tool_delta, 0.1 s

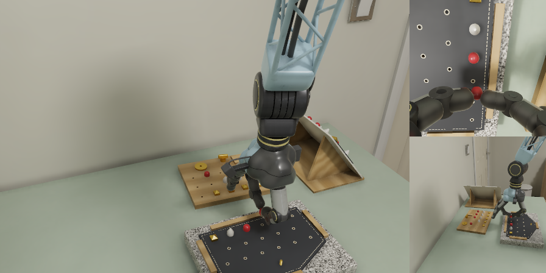R 122 564 634, -2 100 6, -35 -7 93, 7, tips 0 -17 159, 30 98 175, 0 13 161, -30 95 176. Camera 640, 0 52 86, 100 0 0

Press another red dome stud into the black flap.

R501496503501500499493t500508496i500499500m500488494r500500500
